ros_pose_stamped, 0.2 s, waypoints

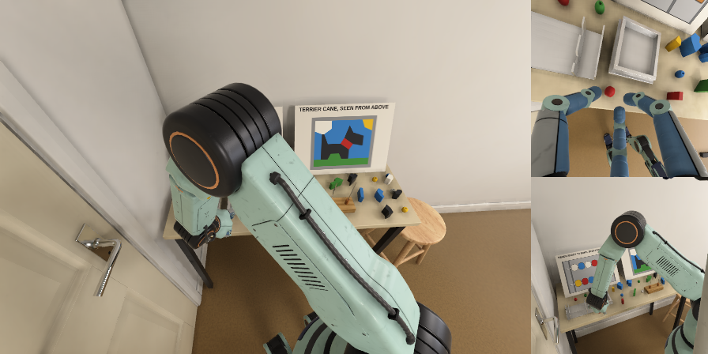R 457 102 829, 43 -39 -82, -67 -75 1, 28, tips 0 -37 147, 13 8 147, -12 7 148. Base. Camera 42 173 1519, 58 -31 -75, -47 -88 0
pose: {position: {x: 0.4571, y: 0.1024, z: 0.8294}, orientation: {x: 0.891, y: -0.339, z: 0.281, w: 0.110}}
gripper: {position: 0.0285}
thumb: {thumb_x: 0.0000, thumb_y: -0.0374, thumb_z: 0.1468}
index: {index_x: 0.0131, index_y: 0.0077, index_z: 0.1474}
middle: {middle_x: -0.0123, middle_y: 0.0070, middle_z: 0.1475}
base: {forward: 0.0000, left: 0.0000, turn_left: 0.000}

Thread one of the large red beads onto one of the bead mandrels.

pose: {position: {x: 0.4571, y: 0.1024, z: 0.8284}, orientation: {x: 0.891, y: -0.339, z: 0.281, w: 0.110}}
gripper: {position: 0.0247}
thumb: {thumb_x: 0.0000, thumb_y: -0.0373, thumb_z: 0.1470}
index: {index_x: 0.0102, index_y: 0.0063, index_z: 0.1467}
middle: {middle_x: -0.0098, middle_y: 0.0059, middle_z: 0.1467}
base: {forward: -0.0002, left: -0.0001, turn_left: 0.000}
